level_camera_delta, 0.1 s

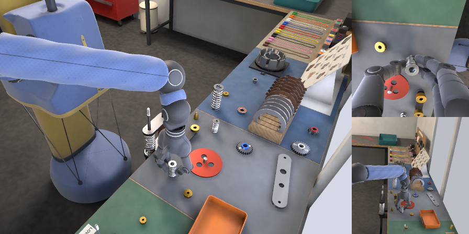R 16 737 537, 0 100 0, -82 0 57, 17, tips 0 -20 176, 15 20 178, -15 19 178. Base. Camera 782, 2 68 73, 100 -3 0

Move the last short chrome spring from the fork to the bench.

R499505501500500500486t500510496i500492497m500492497 B500500500
